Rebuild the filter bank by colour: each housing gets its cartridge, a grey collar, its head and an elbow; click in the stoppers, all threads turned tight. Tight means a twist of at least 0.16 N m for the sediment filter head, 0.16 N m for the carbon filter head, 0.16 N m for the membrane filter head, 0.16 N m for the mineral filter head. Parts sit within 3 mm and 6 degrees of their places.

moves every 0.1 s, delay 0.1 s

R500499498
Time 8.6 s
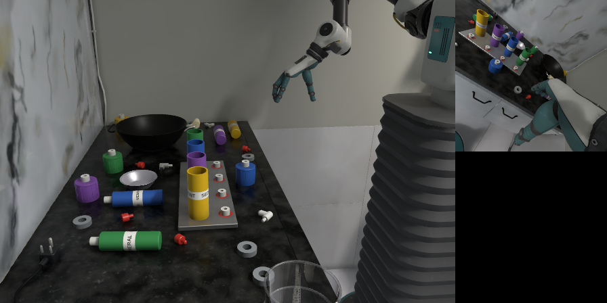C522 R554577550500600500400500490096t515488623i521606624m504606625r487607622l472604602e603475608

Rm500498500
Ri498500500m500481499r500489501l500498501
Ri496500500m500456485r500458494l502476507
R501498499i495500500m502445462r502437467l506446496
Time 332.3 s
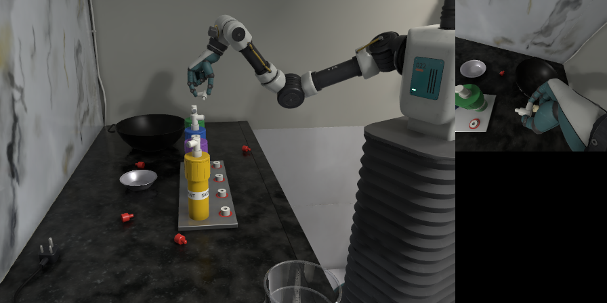C522 R478574558511596474403517518018t516524624i515569625m506545563r490543556l478542551e555578579

R503486461501472507500
R503487462500472508500
R503488462500472509500
R504489464501473510500
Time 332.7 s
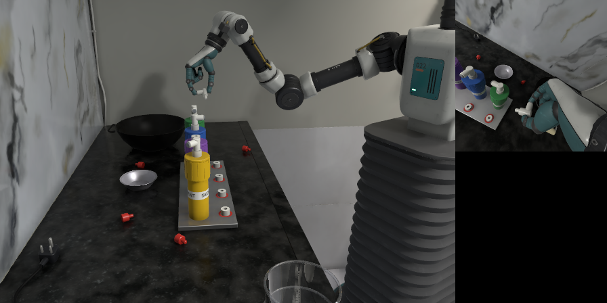C522 R479569543512597480402508480018t516524624i515569625m506545563r490543556l478542551e552577571

R504489463501473511500
R504490463501473513500
R504491463500474514500
R505492464500475514500t501509499i502490498
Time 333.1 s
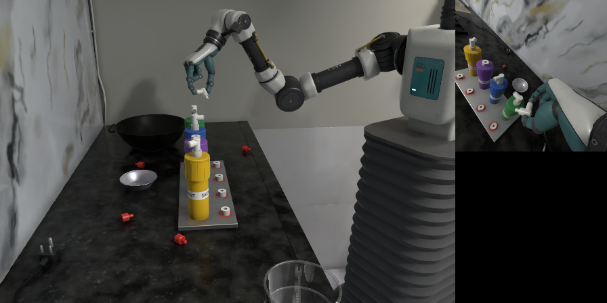C522 R480566528504599484416495445018t516524624i515569625m506545563r490543556l478542551e551576563

R505492464500476515500t500507499i501492498
R505493464500476516500t500510498i501491497
R505494464500476517500t501512497i501489497
R505495465500477518500t501514497i501488497
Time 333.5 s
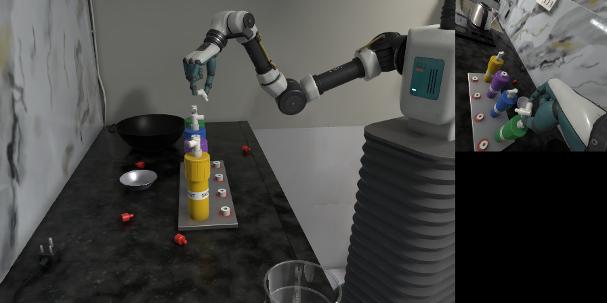C522 R481563514489598483442480421018t516524624i515569625m506545563r490543556l478542551e552578557

R505496465500477519500t501516496i502486496
R506498465499478519500t502517496i503484496
R505499466499479520500t502518495i503483495
R505500467499480521500
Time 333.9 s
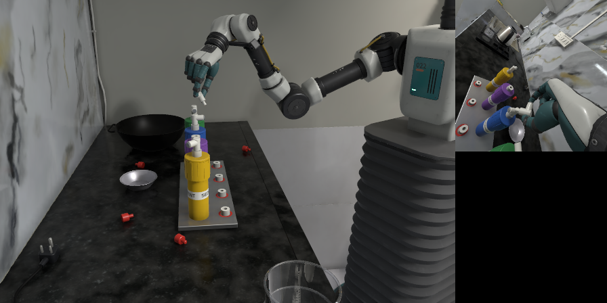C522 R482562500471593476476469408017t516524624i515569625m506545563r490543556l478542551e553580550

R505500467498480521500
R505502467498480522500
R505503467498481522500
R505507468498482521500
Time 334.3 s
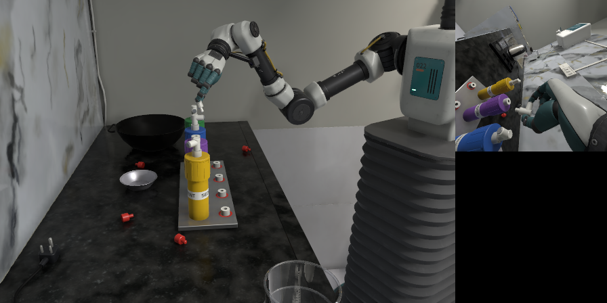C522 R483562486454581464512465407017t516525624i515569625m506545563r490543556l478542551e556583545

R504511470498483520500t501514497i502486497
R503516478498487515500t501516496i502484496
R502518488499493509500t500511498i501489498
R502515496t500507499i500493499
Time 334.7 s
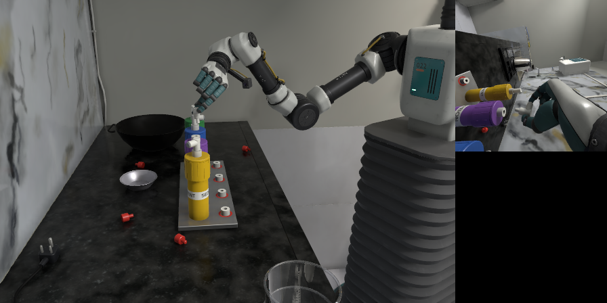C522 R484566474444566450541469414017t516525624i515569625m506545563r490543556l478542551e558586541

Ri501493499
hold
hold
hold
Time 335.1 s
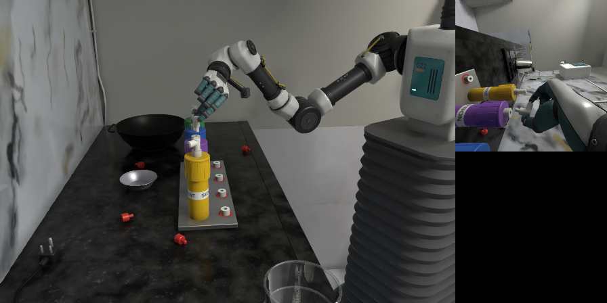C522 R484571473443564448544470415018t516524624i515569625m506545563r490543556l478542551e560588542

hold
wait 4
R500502501
R499505501
R500506501
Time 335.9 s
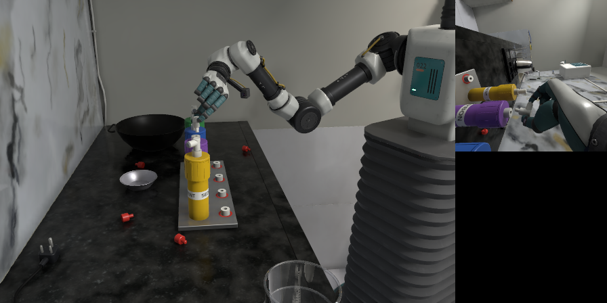C522 R483571474443564449544470415018t516524624i515569625m506545563r490543556l478542551e560588542

R501504500
R502502500
R501502500
R501501501
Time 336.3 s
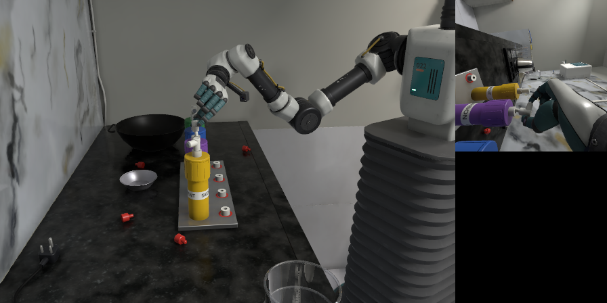C522 R483574474443564448544470415018t516524624i515569625m506545563r490543556l478542551e560589542

R500501502
R500501504t502508498i501491498
R499501503t502510498i502489498
R501499500505500503500t501507498i501492498
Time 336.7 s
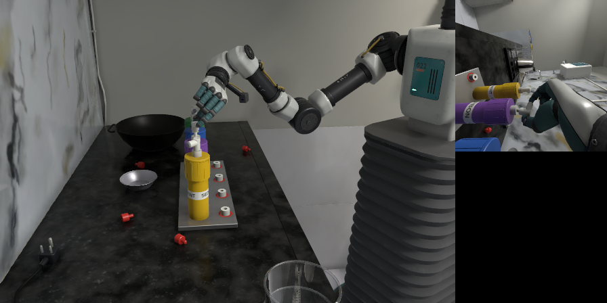C522 R483575475443564448544470415017t517525624i515570625m506545563r490543556l478542551e560589543

R503499497510500505500i501491498
R505500494514500507500t499509498i501488497
R505500493515500507500t499510498i502486497
R505501493514500507500t499509498i502488497
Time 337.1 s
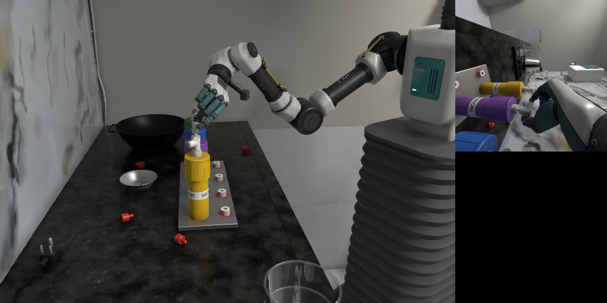C522 R483575474439566457545485412017t517525624i514570625m506545563r490543556l478542551e561588539

R504501495511500506500t500507499i502491498
R502500499507500503500t500506499
R500499503t500507499i501492499
R499499504
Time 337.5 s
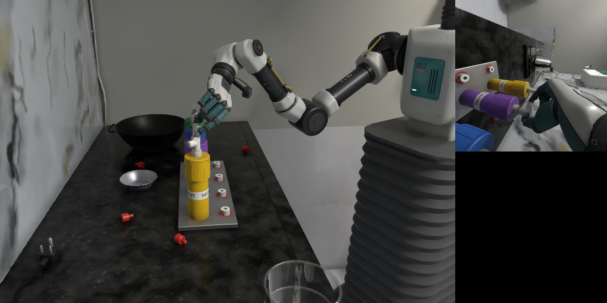C522 R484576473435567466546499411018t516524624i515570625m506545563r490543556l478542551e562587531

Rt500508498i502490498
Rt499509498i502486497
Rt499510498i502484496
Rt500512497i503482495
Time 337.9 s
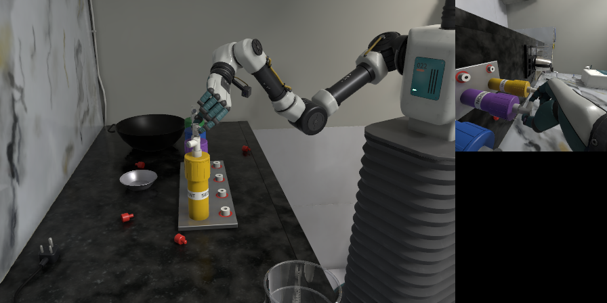C522 R483576473435567465546499411016t517526624i514571626m506545563r490543556l478542551e562587532

Rt500514496i504480494
hold
R501499500t500507498i501490498
R503499498t500499500i499500500
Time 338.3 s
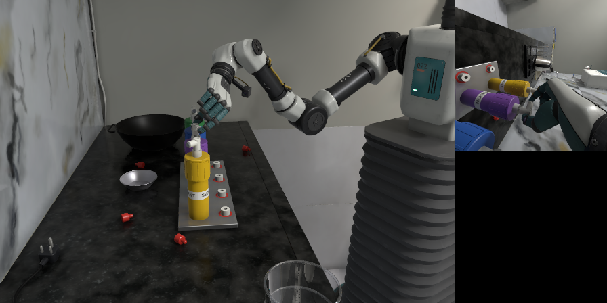C522 R484576473435567465546499411016t517526624i515571625m506545563r490543556l478542551e562587532

R503499497t500498500i499502500
R503498498t500496500i499504500
R502494498t500492500i500506500m500499503r500499502l500499501
R502489499t499493500m500499507r500500504l500500503
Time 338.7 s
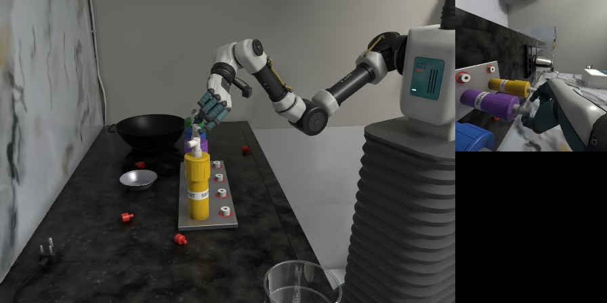C522 R484576473435568466546500411021t516523624i514574625m506545563r490543556l478542551e562587531

R502486500i501502500m500498507r500499504l500499503
R500485503i501499500m500500506l501498506
R497488509m500500505r500497504
R494494517r500498504l500500503
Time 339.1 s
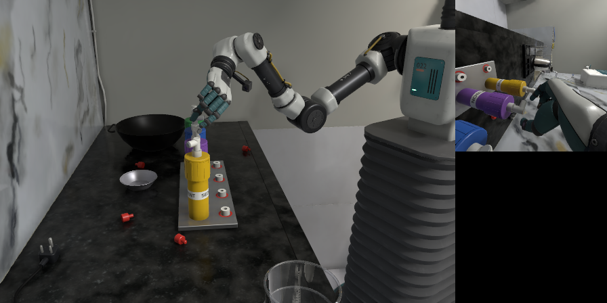C522 R483571473435567466546499411028t516517624i515577625m506543571r490542561l479540556e561585530

R492498521r500499505l500500502
R493499519r500500502
R496500512r500500502
R499503505
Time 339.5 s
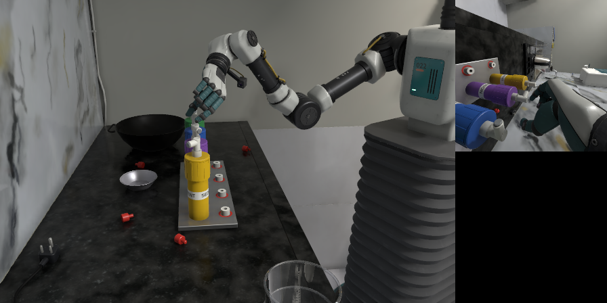C522 R480571481435568466546499411028t516517624i515577625m506543574r490540565l478539559e558583536

R501507500
R502512499
R502515500
R501520500
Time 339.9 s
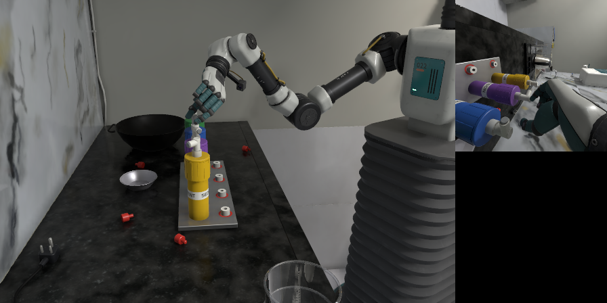C522 R480573481434566465546499411027t516517624i514576625m506543574r490540566l478539559e558585538

R500523500
R499524499i502500501
R499525499
Ri503500501
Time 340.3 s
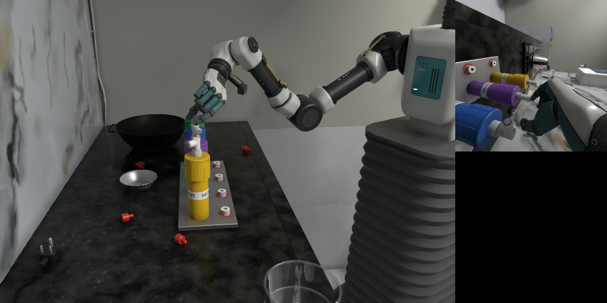C522 R480574481433564463546496411028t516517624i513577625m506543574r490540566l478539559e559587540

R499521498
R499512498506499497500i504499501
R499503498
R500494498
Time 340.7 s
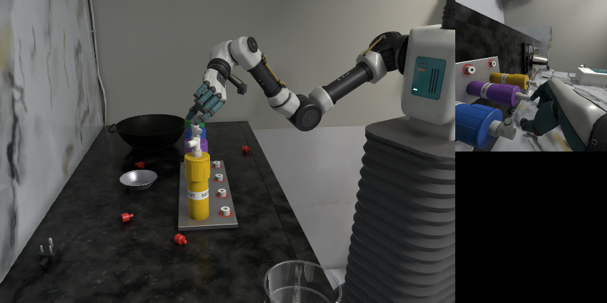C522 R480574482434565463546496411028t516517624i513577625m506543574r490540566l478539559e559587540

R500490498i504499501
hold
R503494500
Ri498500499
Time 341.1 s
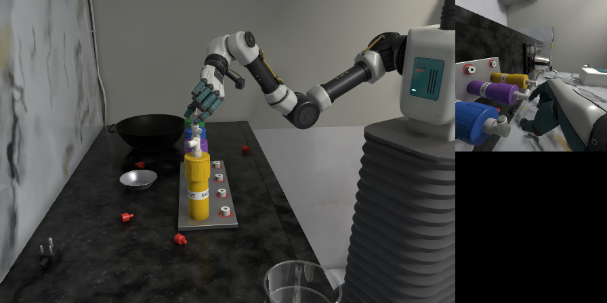C522 R479572481435567465546499411027t516517624i517576626m506543574r490540566l478539559e558584538

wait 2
Ri499501500
R501497499
R502489501500501499500
R504482506500502497500
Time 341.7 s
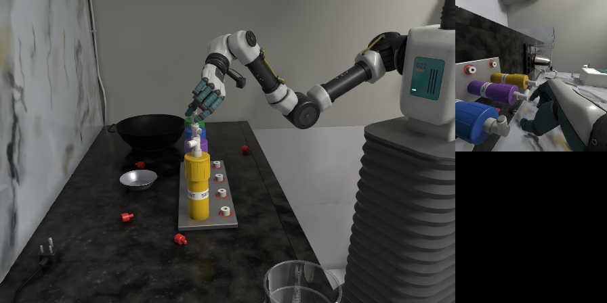C522 R480571481435567465546499411028t516517624i515577625m506543574r490540566l478539559e558583538

R508478520500505490500
R511481535499509482500
R515487549499513474500
R517495557499514470500t499504500i500496500
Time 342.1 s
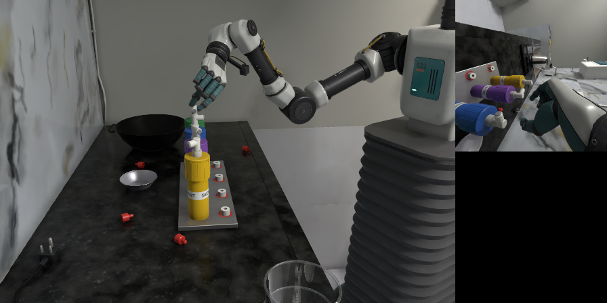C522 R482565489442575470539493408028t516517624i515577625m506543574r490540566l478539559e554580542

R519504560499515467500t500505500i501495500r500500499
R518512560498515467500t500503500i500497500r500501500
R518519558499515468500t500505499i500494499r500500499
R517524558499515469500t499500500i499500500r500500501
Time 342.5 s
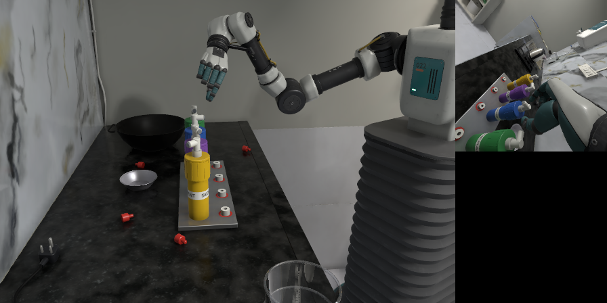C522 R489567512473594477515481403022t515521624i515573625m506543574r490540566l478539559e552578564

R517528556499514470500t500499500i500501500
R516532553499514471500
R515536552499513472500
R514538550499513473500r500500499
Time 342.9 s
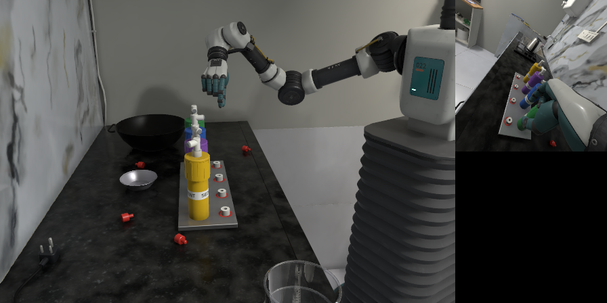C522 R496578535509597479486480403021t515521624i515573625m506543574r490540567l478539559e558576589

R514541548499512475500
R514544547499512476500
R514547544499511477500
R513548541500510478500
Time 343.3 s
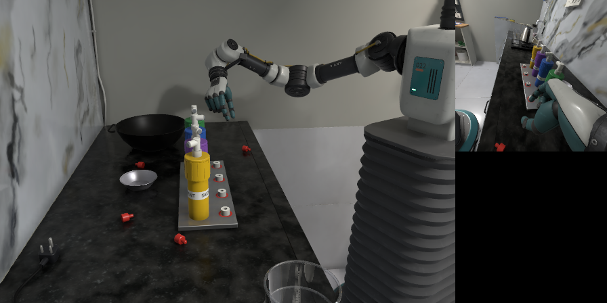C522 R502595554538588473464488407022t515521624i515573625m506543574r490540566l478539559e566573605

R511546534500508482500
R509541525500506487500
R506531514500503493500
R504521506
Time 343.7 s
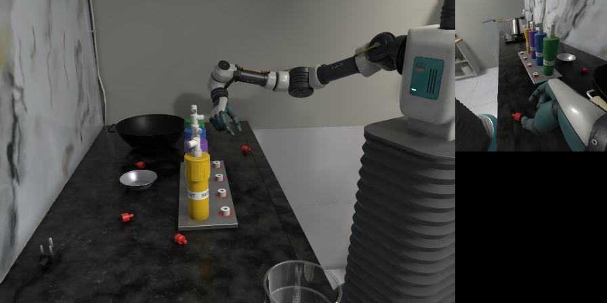C522 R506613569556576467451498413022t515521624i515573625m506543574r490540566l478539559e569576606

R503510501501500499500
R502502500501500500500
hold
hold
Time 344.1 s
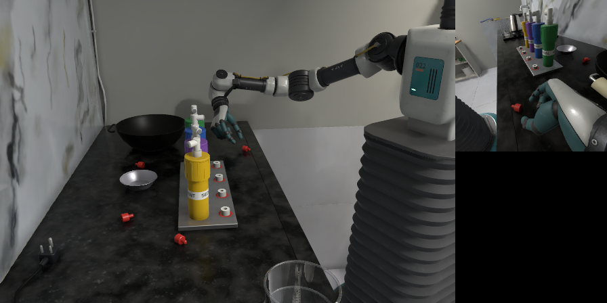C522 R507619571558574467450500413022t515521624i515573625m506543574r490540566l478539559e569578604

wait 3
R502498499
hold
R504500497t500501500i500499500
R508502494t500507499i500493499m500500499r500500499l500500499
R512506490t500502500i500498500m500500501r499500500l501500500
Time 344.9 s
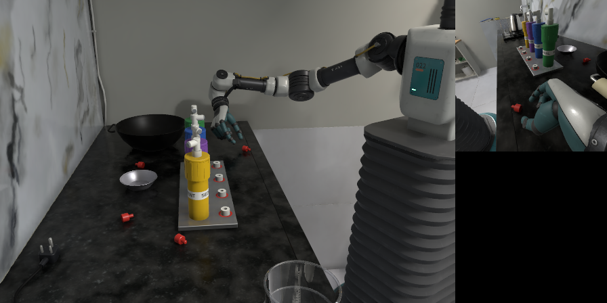C522 R507620570558574467450500413021t515521624i515572625m506543574r490540566l478539559e569578605

R516509487t501508499i501492499m500500499r500500499l501500499
R516511487t500502501i500497501m500500501r500500501l500500501
R514510490
R510507494t499501501i499497501
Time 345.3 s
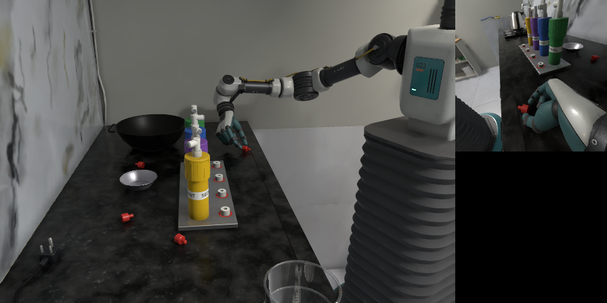C522 R513624565558575467450500413012t516527624i516566625m506543574r490540566l479539559e574580609

R506503497t500504500i500494500
Rt500505500i501493500
Rt500505500i501493500
Rt500503499i501495498
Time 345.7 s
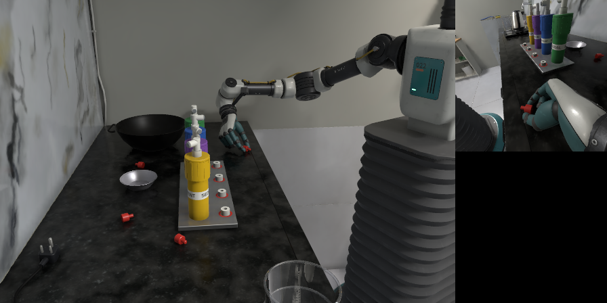C522 R515626564558574467450500413008t516529625i516562626m506543574r490540566l478539560e576580610

Rt500510497i501489496m500500498r500501498l501500498
Rt501517494i502484493m500500497r500500497
R501497499t500510497i501491497m500500497r500500497l501500497
R501490499t500505498i501495498m500500497r500500497
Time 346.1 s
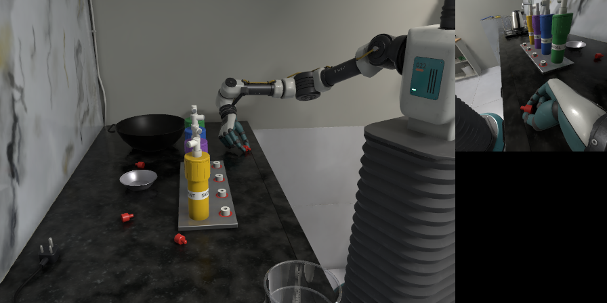C522 R514626564558574467450500413006t515530624i516560625m506543572r490540564l479539558e576580610

R501480498500500501500t500504499i501495499m500500497r500500497l500500498
R499470490501498506500i501496499m500500497r500500497l500500498
R496465477501495513500m500500497r500501498l500501498
R492471460502491522500t501505499i500496499
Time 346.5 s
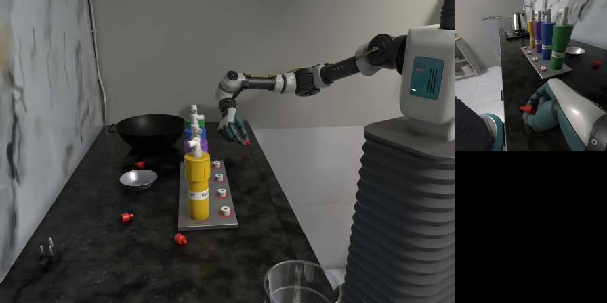C522 R514618562555578469452498412007t515529624i516560626m507543569r490540561l479540555e576576613

R489481448503488530500
R488488442503487534500
R488490444502488535500
R489491447500489536500t501506499i501494498
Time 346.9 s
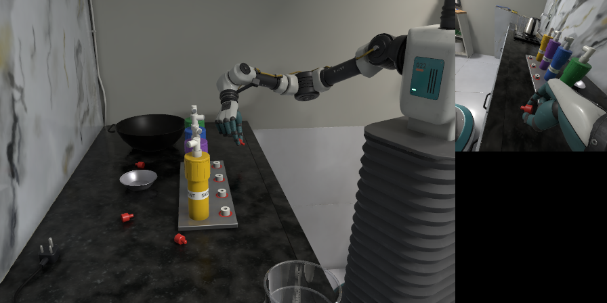C522 R508612543524595478470485406007t515529624i515561626m507543567r490541560l479541554e574580609

R490492449499491536500t501507499i501493498m500501500r499501499
R491493450498493537500m500501499l500500499
R491493452498495536500t500508498r500501498
R491494453498496536500t500507498m500500499
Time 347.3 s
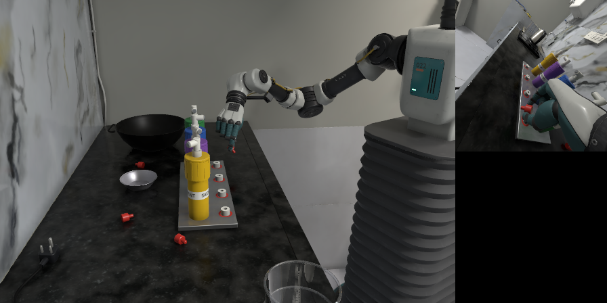C522 R502609522478595476492474404007t516530625i516560626m507544567r490542559l478541554e576593598

R491496453498498536500t500505499i501495499
R491501456498500535500r500500501
R493507462498501531500t501506498i501493498
R495513475499501521500t501507498
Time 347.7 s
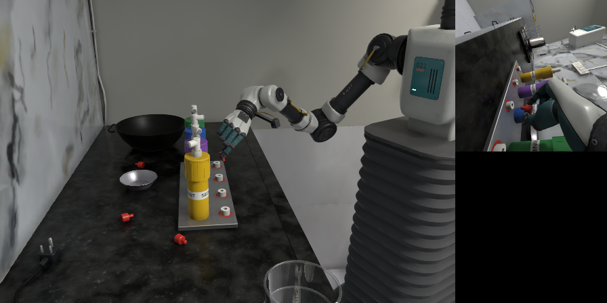C522 R497608504438573472508470405007t515530624i516560626m507544566r490542559l478541553e584609579

R498516488499501510500r500500499
R500512497500500503500t500505499i500495499
Rt500504499i501496499m500500501r500500501l500500501
Rt500505499
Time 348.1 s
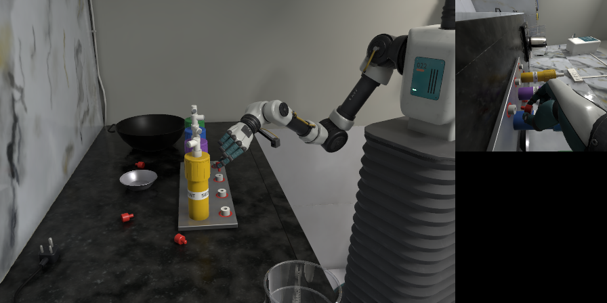C522 R495613499428564471512471405007t516530624i515561626m507544566r490542558l478540553e591616570

Rm500500502
hold
hold
hold
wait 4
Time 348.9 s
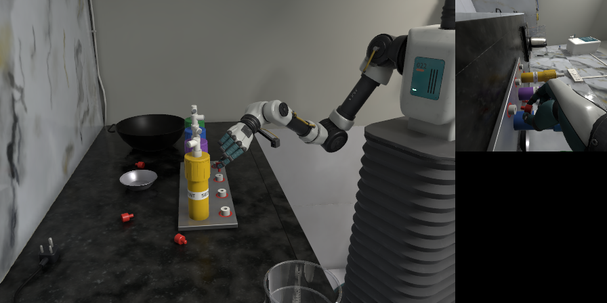C522 R496613499429564471512471405007t516530624i516561626m507544568r490542560l478541554e591615570

R502503501500501502500
R503507501500501504500t501507498i501492497m500500499
R504508500t501508498i501491497m500500498r500500499l501500499
R502504500t501509498m500500497r500501498l500501498
R501502500m500500497r500501497
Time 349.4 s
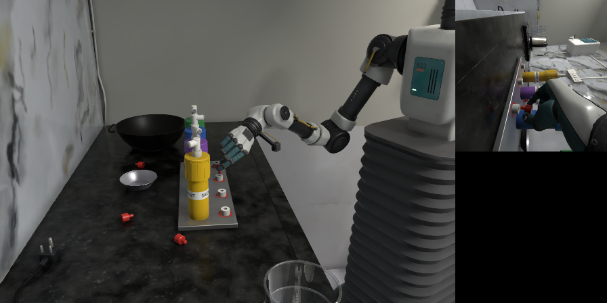C522 R496616500426561472512471405007t516530624i516560625m507544567r490542560l478541554e594617570

R501502500l500501498
R501501501
R501501502
R501501503t501510497i501490497m500501499r499500499
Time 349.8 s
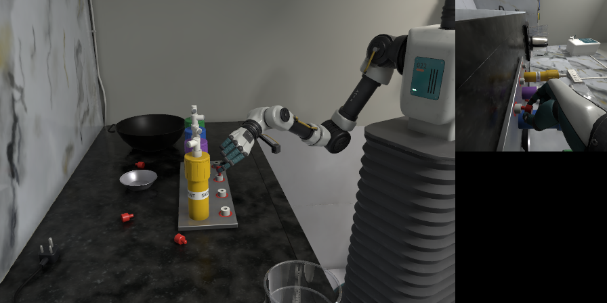C522 R496617500426561472512471405007t515530624i516560625m507544564r490543557l478542551e594617570

R501500503501500501500t501509498i501491498
R501499501506500501500
R502499498511501501500t501509497i502488496
R502499495515501501500t501509497i503484494
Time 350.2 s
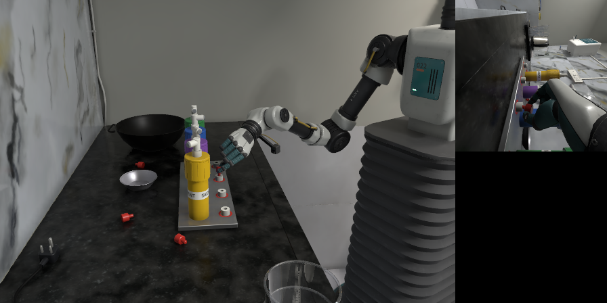C522 R496618501426561473512473404006t516532624i515562626m507545563r490543556l478542551e594617571

R502500495516500502500t500511497i503482494
R502501495515500502500t500510497i502486495m500500499
R502501496512500501500t500509498i502488497r500501499
R501500500507500501500t500507498i502490497
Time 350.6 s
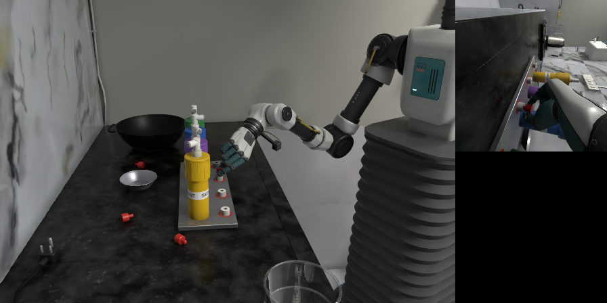C522 R496618499424563486512493401006t516531624i515561626m507545563r490543556l478542551e594618559

R501499504
R501499504501500500500
R501499503t500508498i502486496
Rt500509498i502483495
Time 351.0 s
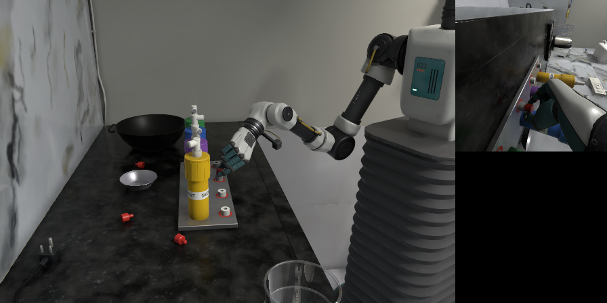C522 R496619500423564490513499401006t516532624i515563626m507545562r490543556l478542551e594618557

Rt500510497i503481494
Rt500512496i504479492
Rt500513496i504478492
Rt500514495
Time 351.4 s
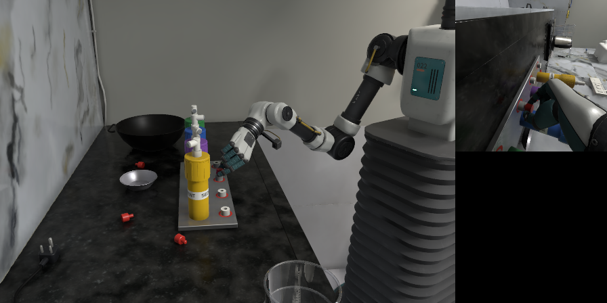C522 R496619500424564490513500401005t516533624i515563626m507545562r490543556l478542551e594618557

R501499500t500507498i501489497
R502499498t501500500i499500500
R502499496t500498500i500502500
R502498497t500496500i500504500
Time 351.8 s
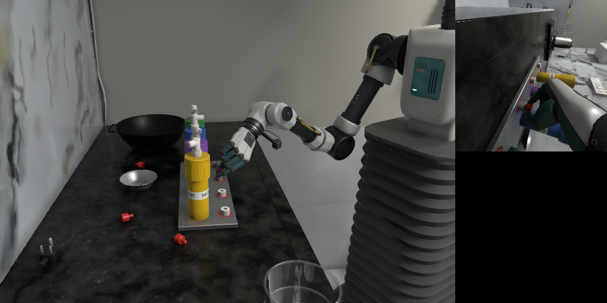C522 R496619499424564490513500401006t516533624i515563626m507545562r490543556l478542551e594618556

R501494498t499492500i500508499m500500502r500499502l500499501
R501488499t499492500i500506499m500497504r501496504l500500503
R501485500t499496500i500503499m500498507r500499505l500499503
R501485502m499498508r500499503l501498506
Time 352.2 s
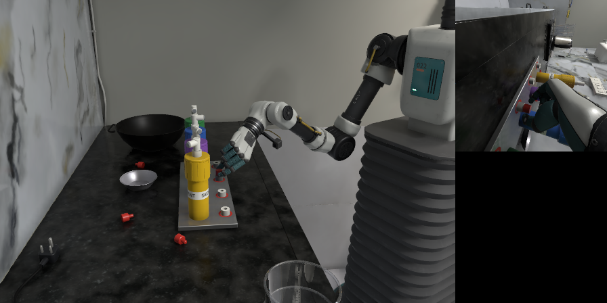C522 R496617499424564490513500401017t516525624i515570626m507544564r490542558l478541552e593617555

R502489506i500499500m499500506r500501504
R502493512m500501504l500500503
R502498515m500501502r500500503l500500502
R501499513m500501502
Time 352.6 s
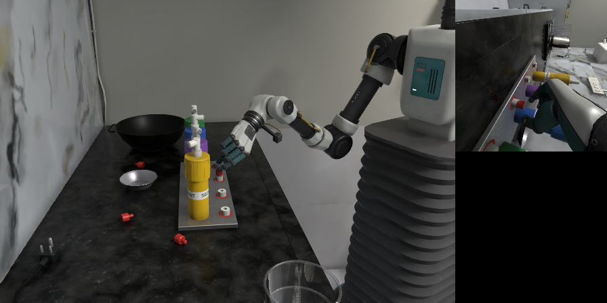C522 R496613501424564490513500401017t515524624i515570625m506543572r490541563l478539558e592617558

R501501508r500500502
R501503503r500500502
R502507500r500499501
R501512499
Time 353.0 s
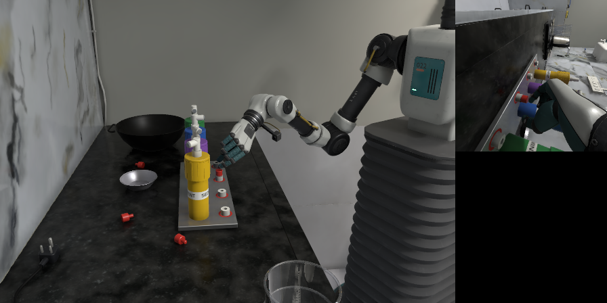C522 R496614505424564490513500401017t515524624i515570625m506544574r490541565l478539559e591616564

R501515499
R501521500
R501524501
R500525501
